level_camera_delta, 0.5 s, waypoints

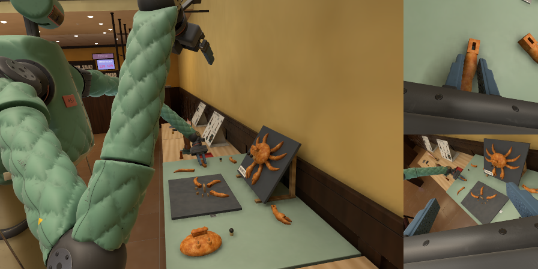R -24 -52 746, 27 45 85, 84 32 -43, 110. L -26 591 1583, 25 73 -64, -93 0 -36, 23. Camera 1469, -1 24 97, 100 6 0

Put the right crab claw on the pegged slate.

R500500500500500500500 L489460468500485500497
